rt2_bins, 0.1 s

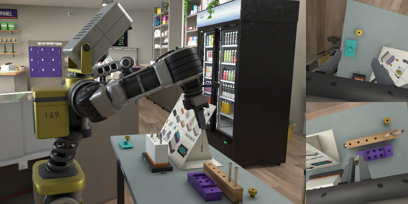R 450 -191 217, 29 -5 -96, -16 -99 0, 11. L 350 378 223, 0 0 -100, 99 -16 0, 72. Base. Camera -147 -1109 479, 39 91 -16, 92 -40 1

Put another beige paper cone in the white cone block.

0 122 145 130 128 128 128 231 128 128 128 128 128 128 88 128 128 128
